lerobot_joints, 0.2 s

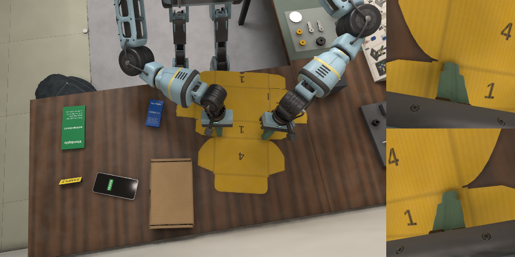R joints 75 7 -62 81 33 -82 69, 566 20 19, 34 16 -93, -13 -97 -21, 0. L joints 100 41 -97 88 73 -50 46, 593 195 19, 30 -24 -92, -14 -97 21, 0. Torso joints 415. Base. Camera 810 -111 1008, -26 3 -96, 8 100 1
{"right_j1.pos": 74.8, "right_j2.pos": 6.7, "right_j3.pos": -62.2, "right_j4.pos": 80.5, "right_j5.pos": 33.4, "right_j6.pos": -81.9, "right_j7.pos": 68.6, "right_grip.pos": 0, "left_j1.pos": 100.0, "left_j2.pos": 41.0, "left_j3.pos": -97.2, "left_j4.pos": 88.0, "left_j5.pos": 73.1, "left_j6.pos": -50.2, "left_j7.pos": 46.0, "left_grip.pos": 0, "t1.pos": 414.9, "forward.pos": 0.0, "left.pos": 0.0, "turn_left.pos": 0.0}

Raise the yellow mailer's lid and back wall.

{"right_j1.pos": 74.3, "right_j2.pos": 6.9, "right_j3.pos": -61.9, "right_j4.pos": 82.6, "right_j5.pos": 33.3, "right_j6.pos": -84.1, "right_j7.pos": 70.6, "right_grip.pos": 0, "left_j1.pos": 100.2, "left_j2.pos": 41.8, "left_j3.pos": -97.1, "left_j4.pos": 89.7, "left_j5.pos": 73.3, "left_j6.pos": -50.8, "left_j7.pos": 45.7, "left_grip.pos": 0, "t1.pos": 414.5, "forward.pos": -0.1, "left.pos": 0.0, "turn_left.pos": 0.0}
